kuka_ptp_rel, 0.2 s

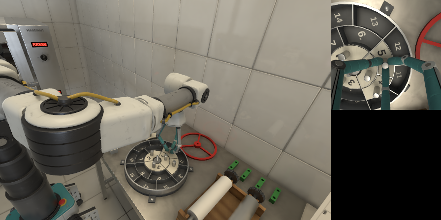R joints 75 88 -79 88 -91 84 -125, 432 -560 55, 1 0 -100, 57 -82 0, 9, tips 0 -12 199, 9 5 199, -9 4 199. Torso joints 370. Base. Camera 6 -819 543, 70 50 -51, 61 -79 7

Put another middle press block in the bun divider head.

PTP_REL {A1 0.10, A2 0.02, A3 0.11, A4 -0.06, A5 0.02, A6 0.22, A7 -0.09}
GRIP(0.0)
SET_thumb({thumb_x 0.0, thumb_y -10.0, thumb_z 4.0})
SET_index({index_x 12.2, index_y 8.6, index_z 6.0})
SET_middle({middle_x -12.0, middle_y 7.6, middle_z 5.8})
